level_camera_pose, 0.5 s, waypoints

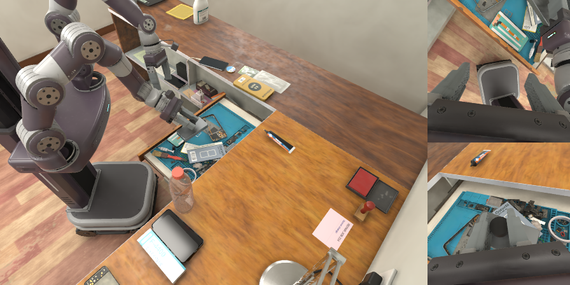R -76 735 664, 83 49 -25, -29 0 -96, 29. L -207 675 838, 17 94 -29, -28 -23 -93, 94. Camera 889, 1 79 61, 100 -1 0
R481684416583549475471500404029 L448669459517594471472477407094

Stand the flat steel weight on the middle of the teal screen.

R470697430586549484481500402019 L448669460517594471472477407094
